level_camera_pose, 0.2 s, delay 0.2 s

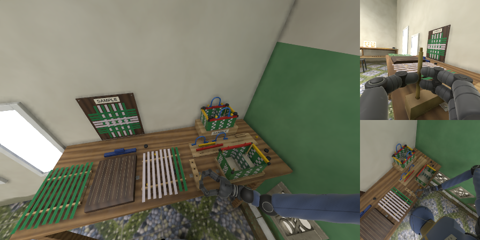R 115 735 320, -95 -2 31, 31 -2 95, 2, tips 0 -14 159, 15 11 160, -15 10 160. Base. Camera 827, 0 64 76, 100 1 0
R529684330405498531531498595002t500500500i500500500m500500500 B500500500

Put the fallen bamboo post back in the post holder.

R529686330405498531531498595000t500504498i500497499m500495498
